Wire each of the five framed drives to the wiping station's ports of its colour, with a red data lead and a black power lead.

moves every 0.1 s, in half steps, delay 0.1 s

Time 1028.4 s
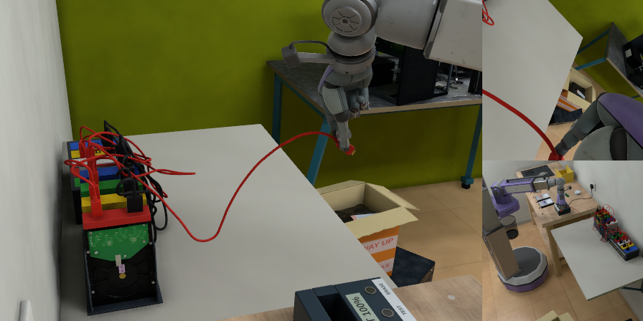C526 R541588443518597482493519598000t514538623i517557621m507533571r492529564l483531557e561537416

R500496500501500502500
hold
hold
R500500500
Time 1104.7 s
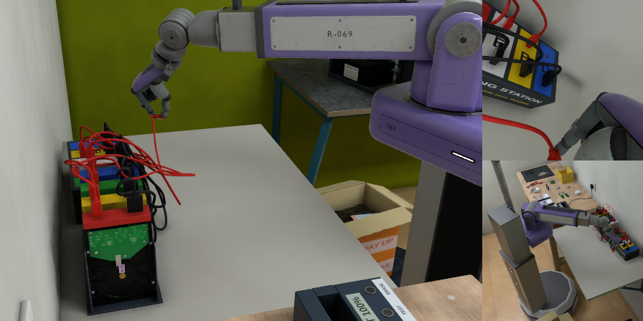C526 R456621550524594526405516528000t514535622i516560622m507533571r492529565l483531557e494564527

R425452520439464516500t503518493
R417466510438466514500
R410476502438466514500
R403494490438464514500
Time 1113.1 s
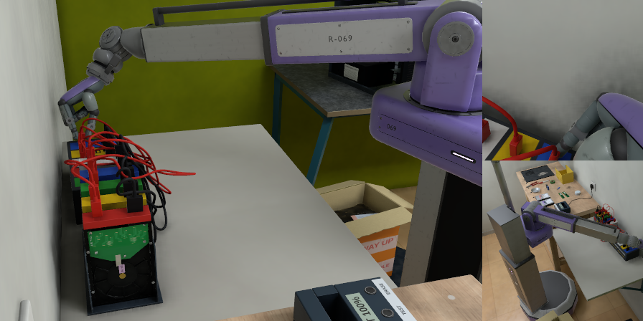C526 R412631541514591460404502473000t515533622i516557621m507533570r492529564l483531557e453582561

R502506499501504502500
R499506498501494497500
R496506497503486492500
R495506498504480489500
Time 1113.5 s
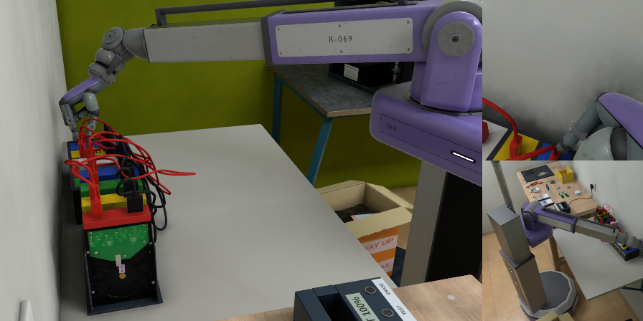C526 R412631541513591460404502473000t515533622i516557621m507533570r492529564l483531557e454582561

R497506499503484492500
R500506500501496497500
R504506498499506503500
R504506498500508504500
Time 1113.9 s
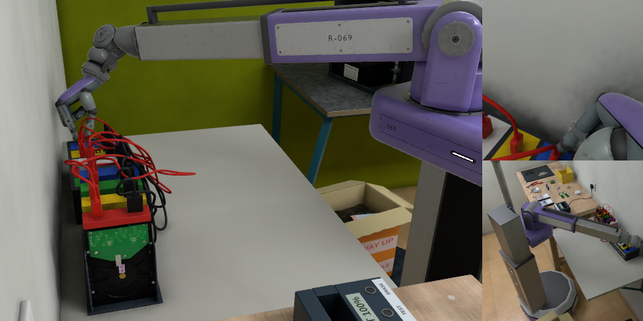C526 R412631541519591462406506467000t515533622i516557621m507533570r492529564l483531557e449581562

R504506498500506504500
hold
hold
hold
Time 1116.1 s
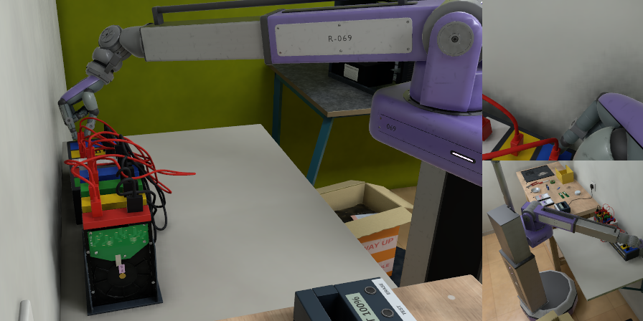C526 R413630541515591461405503470000t515537621i517561622m507533570r492529564l483531557e453582561

R502504499500516500500
R502504499500522500500
R502504499502522499500
R502504499502516499500
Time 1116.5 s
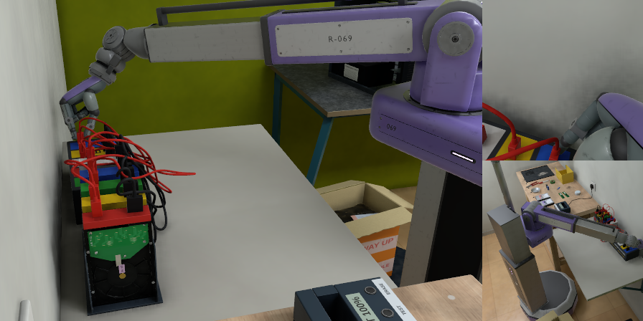C526 R412631541511591459402503480000t515537621i518561622m507533570r492529564l483531557e455582560

hold
hold
R502504499498496505500
R504502500496490511500
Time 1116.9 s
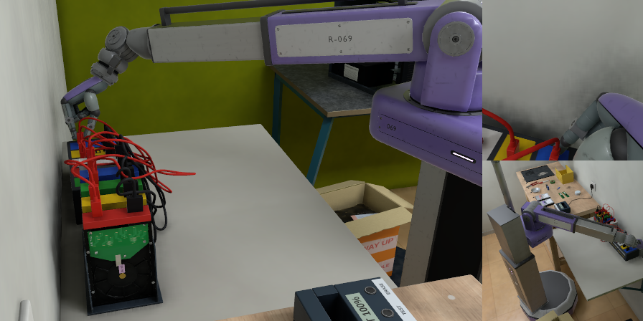C526 R412631541509591459401503485000t515537621i518561622m507533570r492529564l483531557e457581558

R505504502494488516500t502517493i501482494
R505504502492490517500
R504504500494494511500
hold
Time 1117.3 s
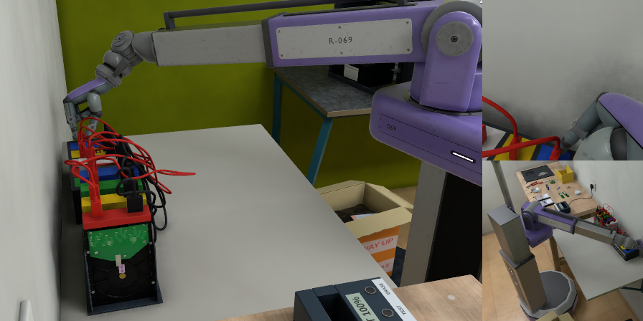C526 R413631541503590456403493478000t515537622i516561622m507533570r492529564l483531557e459584561

hold
hold
R503504501499500507500
R505504502497500512500
R507504501496500515500
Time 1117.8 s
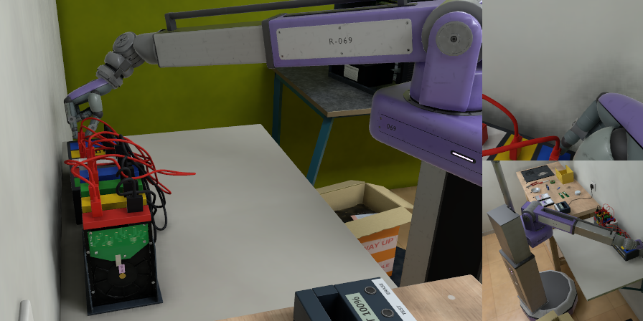C526 R413631541501589455403490478000t515536622i516561622m507533570r492529564l483531557e460585562

R507504501494500516500
R504504500
R503504501498500505500
hold
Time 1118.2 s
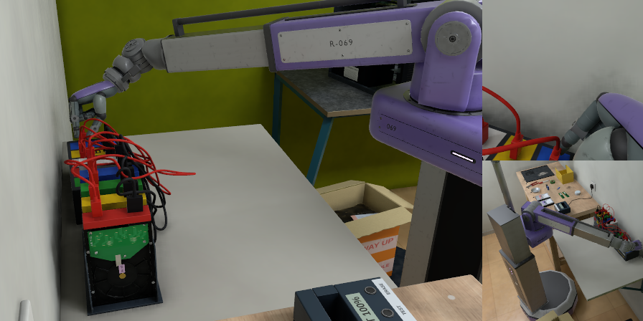C526 R414631541493588452404480478000t515537621i516561622m507533570r492529564l483531557e464589563

hold
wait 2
R500500500
R499496498503500501500
R500494496511496499500
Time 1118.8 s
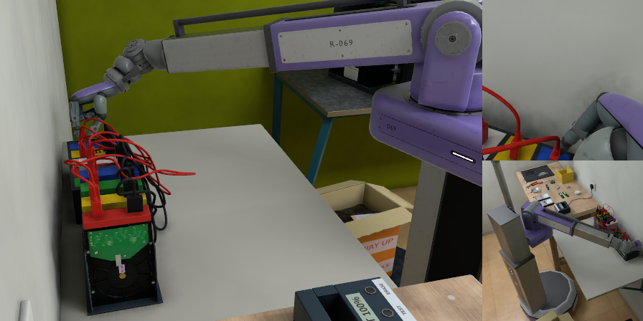C526 R414631542492587452405480478000t515537621i516561622m507533570r492529564l483531557e465589563

R500492496518492500500t501514494i503484495
R499492494523490502500t500509497i502490498
R499494494523492502500t500507498i502492498
R500496496516494501500
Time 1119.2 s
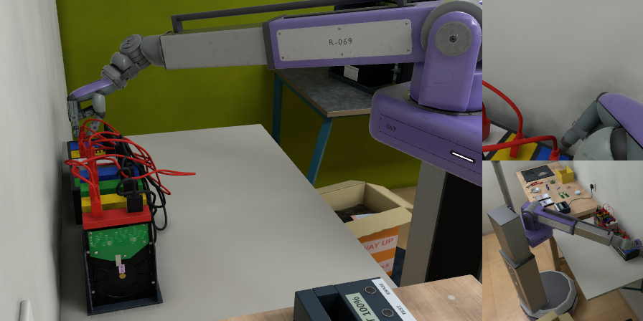C526 R414630541494592461406482472000t514536622i516561622m507533570r492529564l483531557e464585560

R501498497i500492498m500500501l500500501
Rt502509497i500493498
hold
hold
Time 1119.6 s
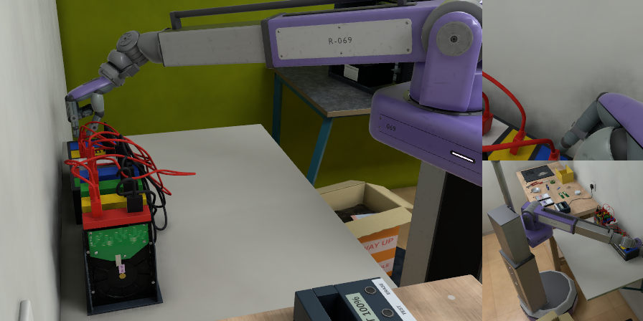C526 R413630541494594467407483468000t514535622i516560622m507533571r492529564l483530557e463584558

R500496500496502495500
R500496500489502490500
R500496500485502487500
R497496499485502487500
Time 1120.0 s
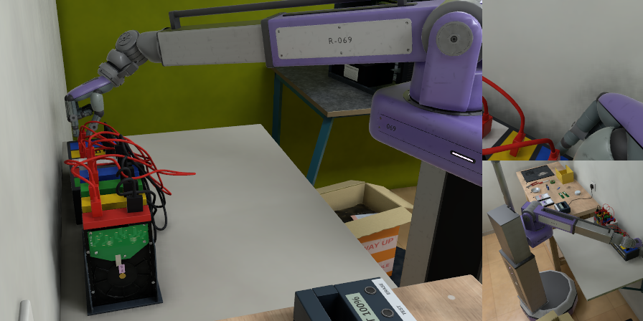C526 R413629541496594465406484469000t514535622i516560622m507533571r492529564l483530557e462583559

R497498499488502488500
R499498498488502488500
hold
hold
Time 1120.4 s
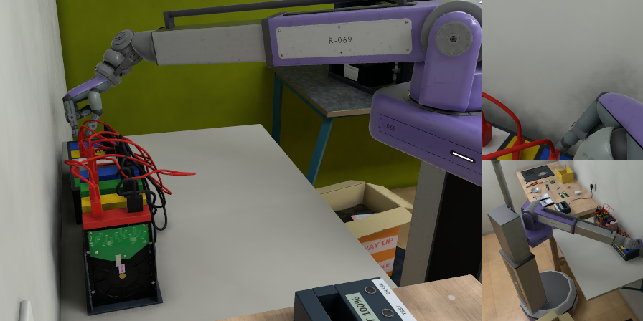C526 R413629541504589456404490472000t514535622i516560622m507533571r492529564l483530557e459584562

hold
R499500498498496501500
R499502498496494502500
R499504498
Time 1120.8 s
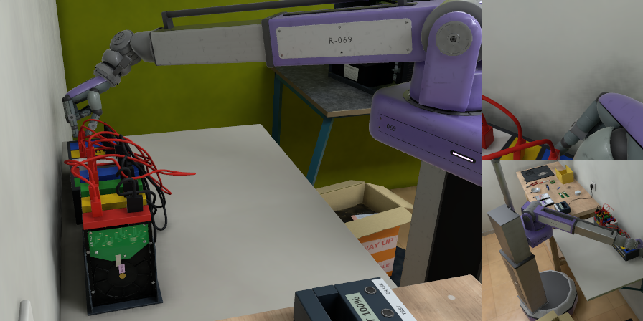C526 R413629540505589454404491472000t514535622i516560622m507533571r492529564l483530557e458584563

R502504499498498501500
R504504498
hold
R505500497
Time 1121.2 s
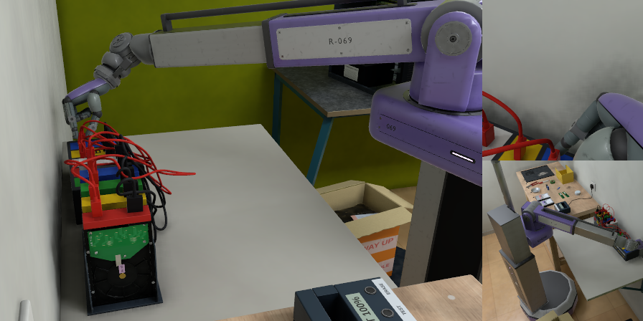C526 R413630540506588453405490470000t514535622i516560622m507533571r492529564l483530557e457586564

R505500497
R506500499
R506502499
hold
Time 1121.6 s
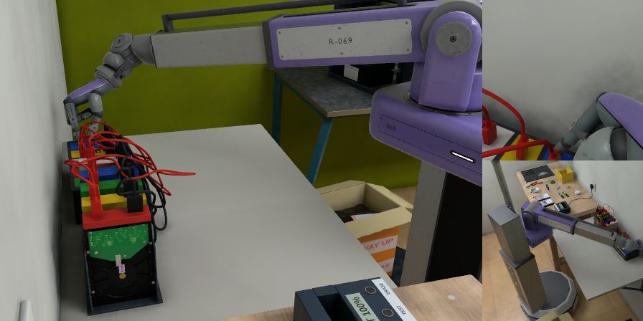C526 R414630540506588453405490470000t514535622i516560622m507533571r492529564l483530557e458586564

R504502500t502511496i501492498
Rt503513496i501490498
Rt504514495i502488497m500500499
Rt503515494i502486496
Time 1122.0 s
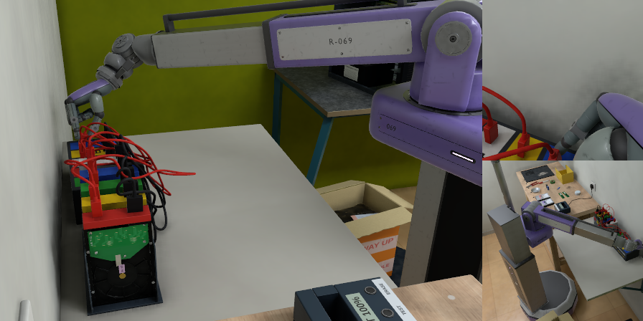C526 R414631540505588453405490470000t514535622i516560622m507533571r492529564l483530557e459586564

Rt504517493i503484495
Rt504519492i503483494
R500500500497500495500
R498500501493500486500l501501500
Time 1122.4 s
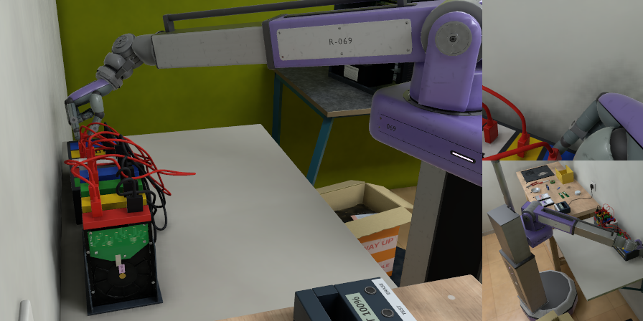C526 R414631540506588452405490470000t514536622i517560622m507533570r492529564l483530557e459586564

R495502504488500479500t504518493
R494502505486502476500
R494504505491502476500
R495504503496502478500
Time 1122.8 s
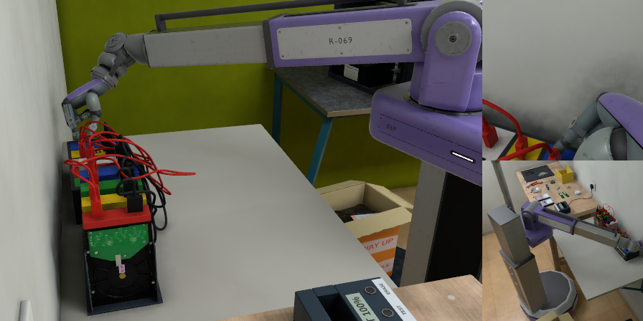C526 R414631541517582446404500471000t514536622i518560622m507533570r492529564l483531556e454587567

R496504500499500483500
R497504499500500491500
hold
hold
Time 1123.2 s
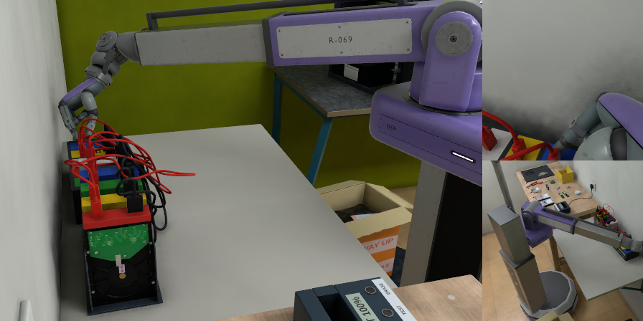C526 R413631541524580444405509472000t514536622i518560622m507533570r492529564l483531556e449586568

hold
R502504499501504497500t505518493
R502504499502508495500
R501504497503508492500
R501504497503506492500
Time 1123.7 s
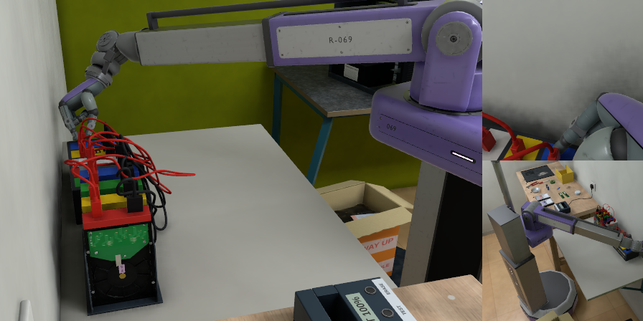C526 R413631541524579444404511474000t515536622i518560622m507533570r492529564l483531556e449586568

R501506497504504494500
R501506497503502496500
hold
hold
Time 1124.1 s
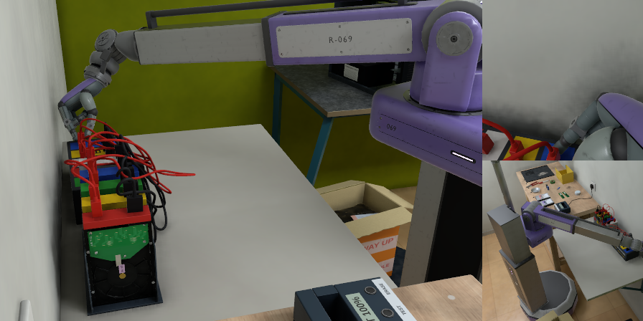C526 R412631541525579444404515477000t516536622i518560622m507533570r492529564l483531556e448585567

hold
R502504499504500503500t504525488i503475491
R502504499504498505500t504527487i503473490
R501506497507498506500t504527486i504473489
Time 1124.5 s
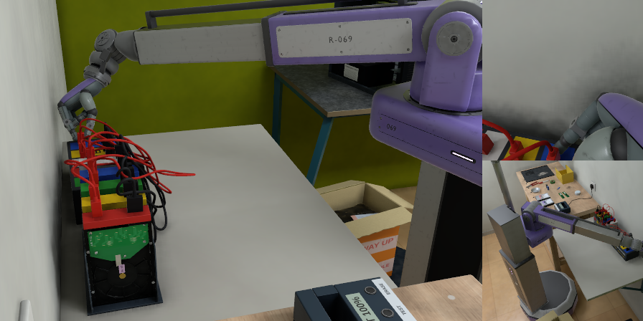C526 R412631541525580445404515477000t516536622i517560622m507533570r492529564l483531556e448585567

R504506498507498506500t504528486
R505506497506498508500
R504508500506498508500
R504508498507498506500
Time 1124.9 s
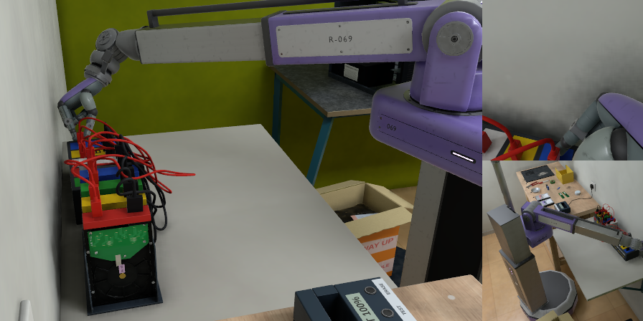C526 R412631541523582448403512477000t517536622i516560622m507533570r492529564l483531556e449584566

R502508499507500506500t503527487
R501510497
R502510499503500501500
hold
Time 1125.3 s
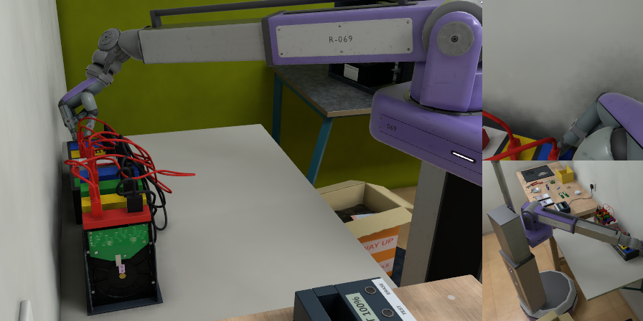C526 R412631541519585451403508477000t517536622i516560622m507533570r492529564l483531556e451584564

hold
R502510499501494502500
R501508497500488504500
R501508497500484504500t502527487i505473489
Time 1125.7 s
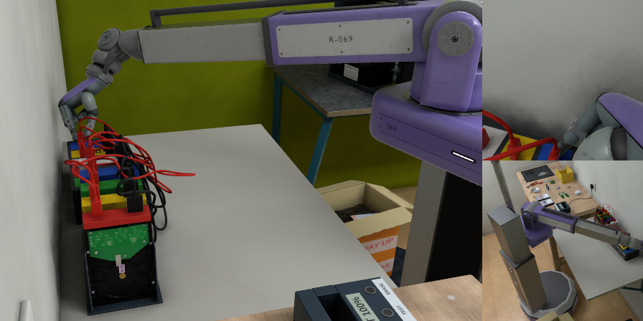C526 R412631542519585451403508475000t517536622i516560622m507533570r492529564l483531556e451584565

R501510497500484504500
R501510497499486503500
R502510499499490503500
Rt500527487
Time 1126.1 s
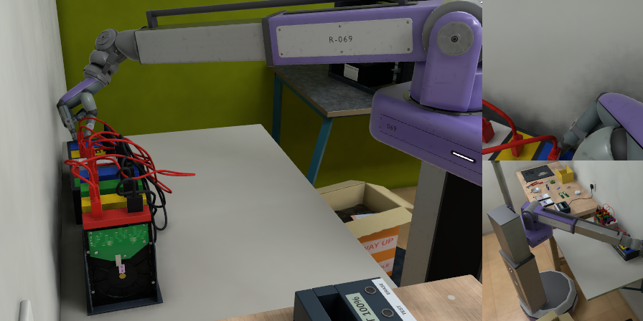C526 R412631541522585453406505466000t517536622i516560622m507533570r492529564l483531556e448585566

R501512497501500502500
hold
R501510497502502499500
hold
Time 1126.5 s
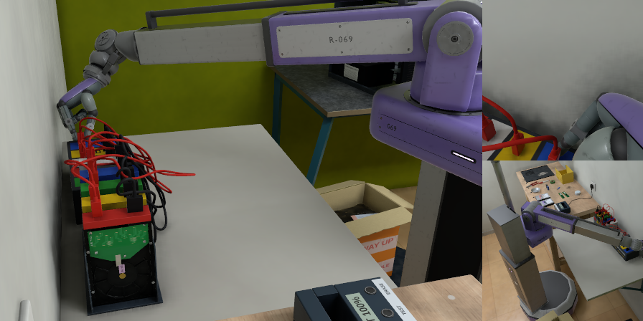C526 R412631541521585453407503464000t517536622i516560622m507533570r492529564l483531556e448585567

hold
R501512497t501531484i506468485
Rt503536479i508462480
R501514497501498502500t503537478
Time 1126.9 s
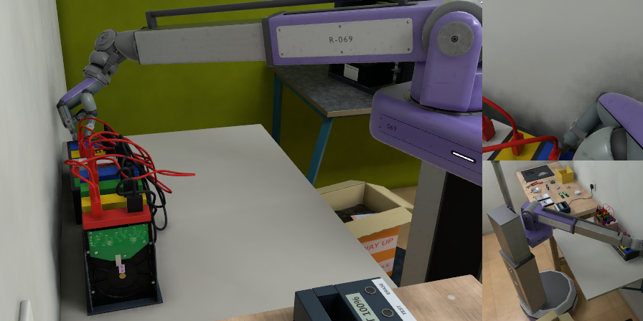C526 R412631541522585453407504465000t517536622i516560622m507533570r492529564l483531556e448585567

R499516498i508461479
Rt502537478
R500516496500498500500t505537477i508462480
R503516496
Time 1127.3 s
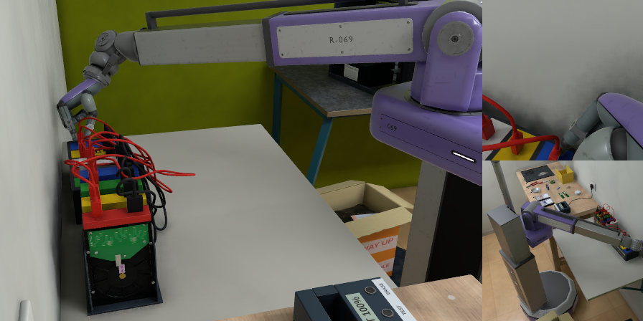C526 R412632542521586453407503464000t517536622i516559622m507533570r492529564l483531556e448586567

R505518496
R505518497
R505520496
R503520496
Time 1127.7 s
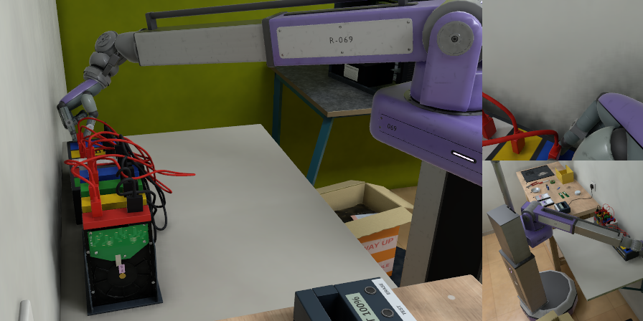C526 R412632542521585452407503463000t518538621i516561622m507533570r492529564l483531556e448586567

R500518496
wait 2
R501518497
hold
R501520497
R498520496
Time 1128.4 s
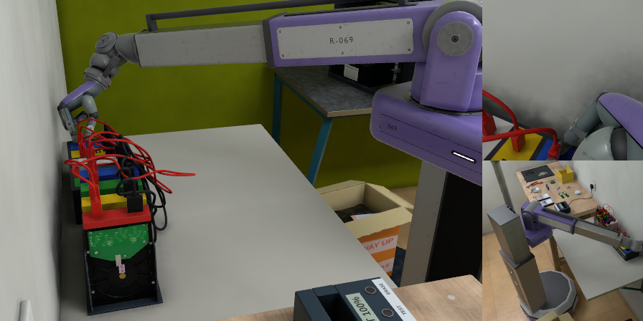C526 R412633542521585452407503463000t519538621i516561622m507533570r492529564l483531556e448587567

R500520496
R503520496
R501520497
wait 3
R503516496
R503510496
R504506498
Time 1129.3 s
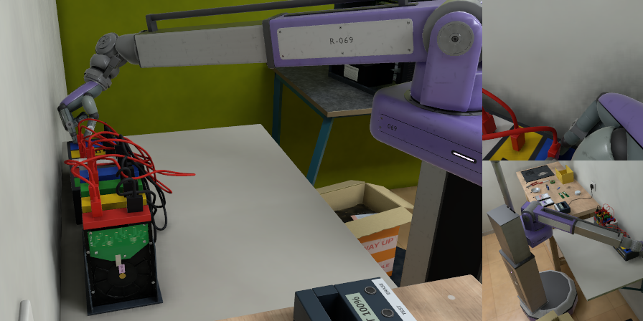C526 R412633542521585452407503463000t520539620i516561622m507533570r492529564l483531556e448587567

R504502498
R504498498
R504496498
R502496499
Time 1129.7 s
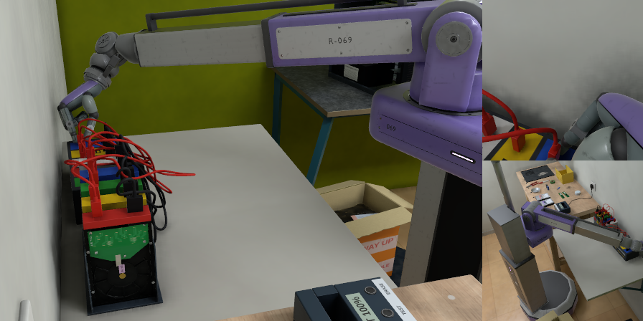C526 R412633542522585453407503463000t519539621i516561622m507533570r492529564l483531556e448586567

R502496499
hold
Rt502529484i507466485r500500498l501500500
hold
Rt503532481i508463482
Rt501518492i503480494r499500500
R502500499t500501500i500501500r500500501l500500501
Rt500499500
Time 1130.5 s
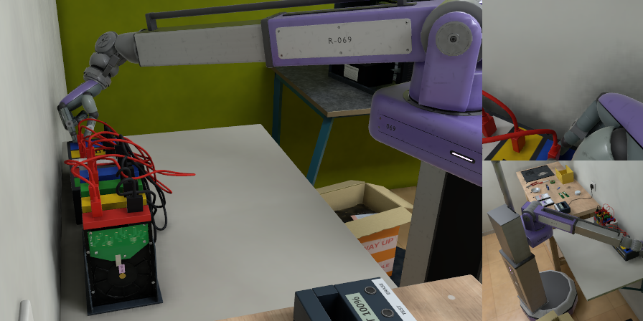C526 R412633541522586453407503463000t519538621i516561622m507533570r492529563l483531556e448586567

R501500497i500501500
Rt500500499
Rt500500499i500501500
R500496500t500496499i499505500m500500501
R500492500t498493500i499506500m500502505r499500505l500500502
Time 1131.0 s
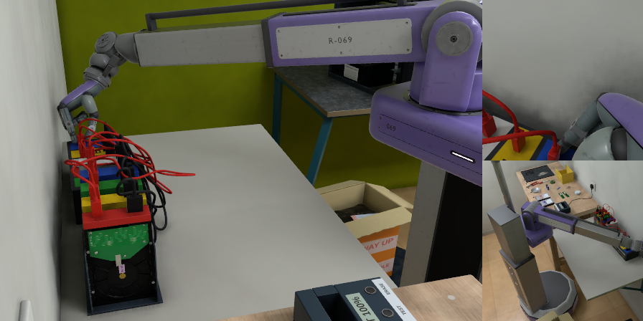C526 R412633541522586453407503463000t519535621i516563622m507533570r493529564l483531557e448586567

R499480503t497493501i499503500m500501510r499501510l500500509
R499470507t497497501i500499500m500502512l500499508
R495456513r500502508l500501509
R495444518m500501503r500501503l500501506
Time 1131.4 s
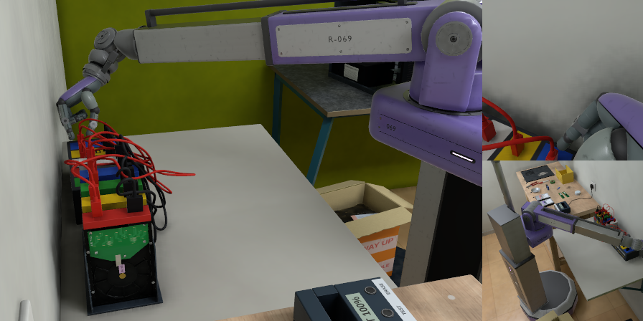C526 R412631542522586453407503463007t517529621i515568623m507534577r492529571l483531562e448584567

R494432520m499501504r500501503l500502504
R494422520l500501502
R496434515m500501503l500501502
R499464507
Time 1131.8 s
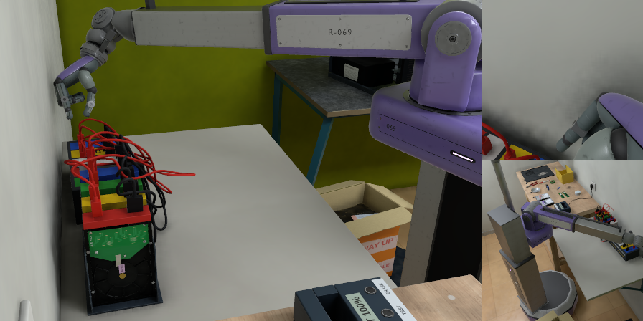C526 R411619546522586453407503463007t515529622i515566623m506535584r492531577l482532569e447573571

R503490501
hold
R502498499l500500501
R505496502t500498500i500502500
R523488511t500494500i500506500
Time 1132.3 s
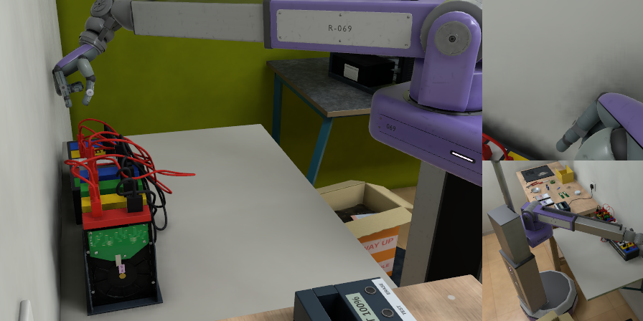C526 R410613547522586453407503463007t515529622i515566623m507536586r492531578l482532570e446569572

R546478523t500491500i500509500
R569470534t500489500i500511500
R585472540t500489501i500511500
R597478541t500489500i500510499
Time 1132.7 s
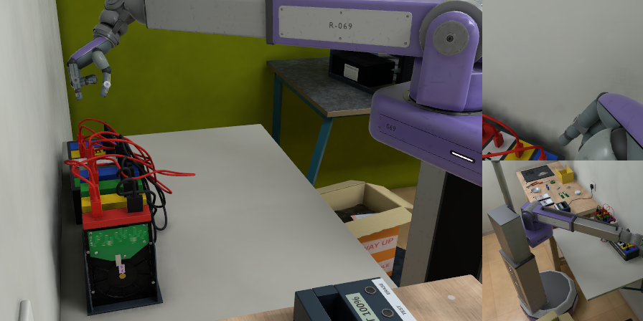C526 R420609552521586453407503463022t515519622i515576623m507536586r492531578l482532570e454566575

R602484538t500493500
R605492535
R607500534
R607506529
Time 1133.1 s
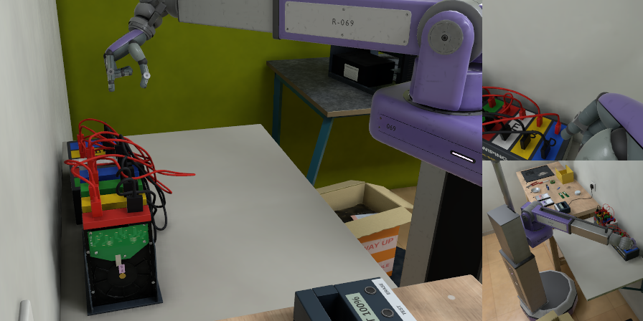C526 R437607559521586453407503463035t515511622i515584623m507536586r492531578l482532570e472563581

R602510525
R589512520
R576512515
R561510511
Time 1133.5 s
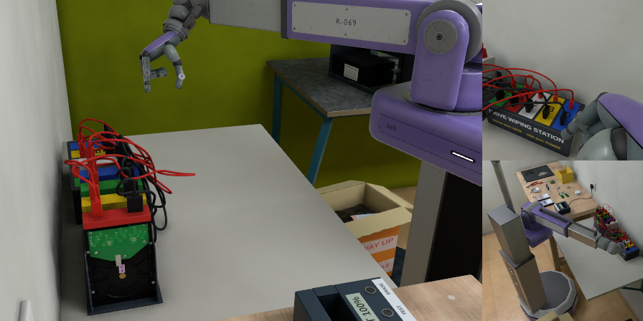C526 R459609564521586453407503463035t515510622i515584623m507536586r492531578l482532570e490565584

R545508507
R527504505
hold
hold
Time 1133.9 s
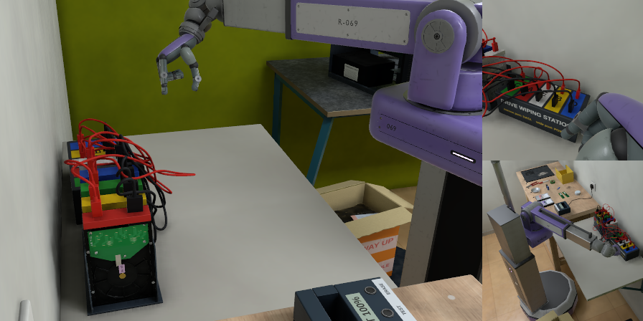C526 R467610566521585453407503463035t515510622i515584623m507536586r492531578l482532570e499566585

hold
hold
hold
R498498496
hold
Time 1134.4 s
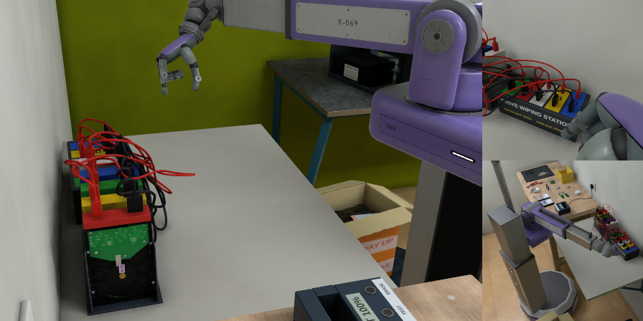C526 R467610566522585453407503463035t515510622i515584623m507536586r492531578l482532570e499566585

hold
hold
hold
hold
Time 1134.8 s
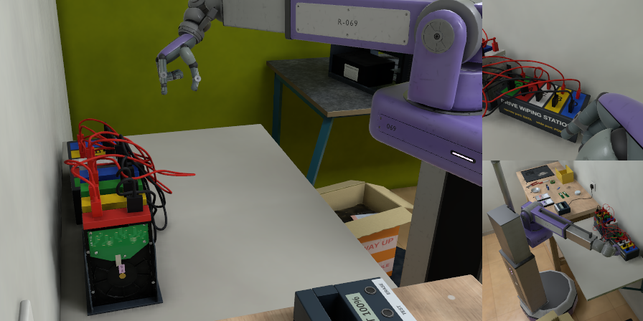C526 R467610566522585453407503463035t515510622i515584623m507536586r492531578l482532570e498566585

hold
hold
hold
hold
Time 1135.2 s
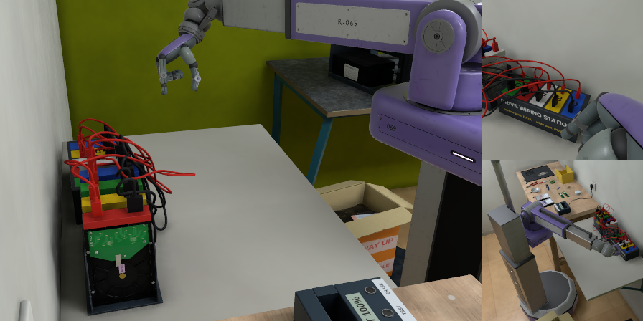C526 R467610566522585453407503463035t515510622i515584623m507536586r492531578l482532570e498566585

done
